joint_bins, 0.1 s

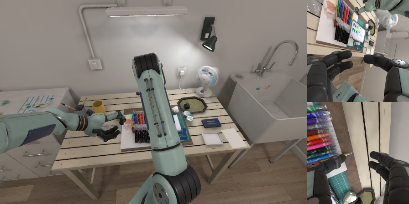R joints 16 42 -35 92 2 16 12, 572 -699 75, 25 -34 -91, 45 -79 42, 65, tips 0 -45 173, 15 43 174, -15 42 173. L joints -54 46 -21 101 50 60 44, 414 -300 284, -24 -72 -65, -26 -59 76, 27, tips 0 26 158, 15 -24 160, -15 -24 160. Torso joints 495. Camera 22 -66 838, 46 -58 -67, -78 -62 0

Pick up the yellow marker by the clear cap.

126 137 119 114 135 152 147 79 128 130 126 128 125 125 128 125 127 128 128 128 128 128 128 128 46 128 128 128 128 128 128 128 128 128 128
